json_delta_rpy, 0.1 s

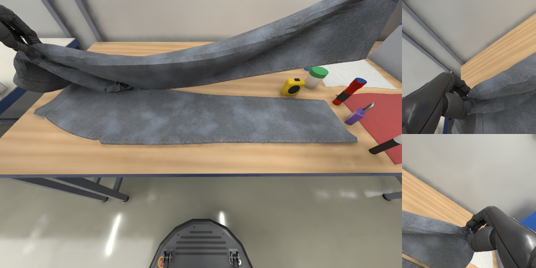R 630 -359 298, 24 -2 -97, 97 -9 24, 0, tips 19 48 121, 21 61 126, 5 54 124, -13 51 122, -27 53 109. L 616 449 170, 19 2 -98, -97 -11 -19, 0, tips 17 -45 121, 20 -61 125, 4 -57 125, -13 -54 122, -27 -55 109. Base. Head 0 38. Camera 231 1 348, 56 0 -83, 0 -100 0

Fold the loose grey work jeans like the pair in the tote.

{"right": {"position": {"x": -1.0, "y": 1.3, "z": -5.8}}, "left": {"position": {"x": -0.4, "y": 0.0, "z": -1.3}, "rotation": {"roll": 0.0, "pitch": 0.0, "yaw": -0.5}}}
